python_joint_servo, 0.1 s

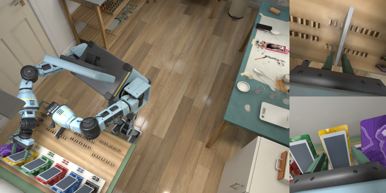R joints 135 21 -121 79 56 -36 73, 752 -104 139, 79 18 -59, 23 -97 0, 83. L joints 128 -3 -103 87 103 -78 100, 430 -97 63, -2 0 -100, 22 -98 0, 25. Torso joints 396. Base. Camera 552 723 1417, -40 -32 -86, -62 79 -1
right.servo_j([2.353, 0.364, -2.115, 1.373, 0.978, -0.621, 1.281])
right.gripper.move(0.083)
left.servo_j([2.240, -0.060, -1.792, 1.515, 1.791, -1.355, 1.750])
left.gripper.move(0.025)
torso.move(0.396)
base.move(0.000, 0.000, 0.000)

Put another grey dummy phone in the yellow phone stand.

right.servo_j([2.351, 0.364, -2.115, 1.374, 0.977, -0.622, 1.283])
right.gripper.move(0.086)
left.servo_j([2.231, -0.059, -1.799, 1.519, 1.781, -1.347, 1.753])
